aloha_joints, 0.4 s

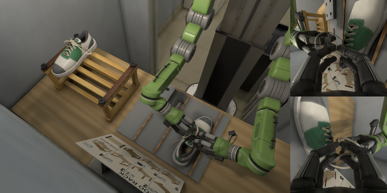R joints 0 -1 45 57 97 -116 -42, 531 19 139, 2 85 -53, 1 53 85, 0, tips 18 -4 144, 18 10 144, -18 2 140, -18 -9 145. L joints 9 3 51 41 102 -126 -46, 548 59 139, -1 -84 -54, 1 54 -84, 0, tips 18 2 143, 18 -9 145, -18 -12 146, -18 11 146. Torso joints 751. Base. Camera 880 50 1024, -39 -30 -87, -55 84 -4
[0.153, 0.054, 0.897, 0.720, 1.787, -2.202, -0.805, 0.00, 0.018, 0.002, 0.143, 0.018, -0.009, 0.145, -0.018, -0.012, 0.146, -0.018, 0.011, 0.146, -0.008, -0.026, 0.789, 0.996, 1.685, -2.018, -0.726, 0.00, 0.018, -0.004, 0.144, 0.018, 0.010, 0.144, -0.018, 0.002, 0.140, -0.018, -0.009, 0.145, 0.751, 0.000, 0.000, 0.000]

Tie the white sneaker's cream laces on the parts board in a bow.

[0.122, 0.035, 0.949, 0.757, 1.667, -2.237, -0.736, 0.00, 0.018, -0.002, 0.141, 0.018, 0.002, 0.139, -0.018, -0.013, 0.146, -0.018, 0.011, 0.146, -0.046, -0.027, 0.840, 1.011, 1.575, -2.085, -0.633, 0.00, 0.018, 0.004, 0.140, 0.018, -0.003, 0.138, -0.018, -0.002, 0.139, -0.018, -0.001, 0.141, 0.751, 0.000, 0.000, 0.000]
